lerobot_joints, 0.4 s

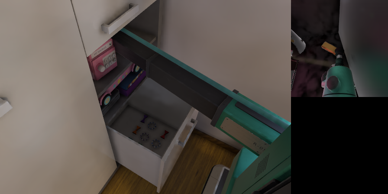R joints -79 91 263 263 -117 87 -104, 84 1032 22, -86 24 -45, 13 96 27, 40. Torso joints 313. Camera -333 331 612, 54 33 -77, 52 -85 0
{"j1.pos": -78.6, "j2.pos": 91.2, "j3.pos": 263.1, "j4.pos": 263.1, "j5.pos": -116.9, "j6.pos": 87.0, "j7.pos": -104.4, "grip.pos": 100, "t1.pos": 312.9}

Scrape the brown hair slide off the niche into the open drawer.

{"j1.pos": -78.8, "j2.pos": 91.4, "j3.pos": 262.8, "j4.pos": 262.8, "j5.pos": -116.9, "j6.pos": 86.8, "j7.pos": -104.2, "grip.pos": 100, "t1.pos": 312.9}
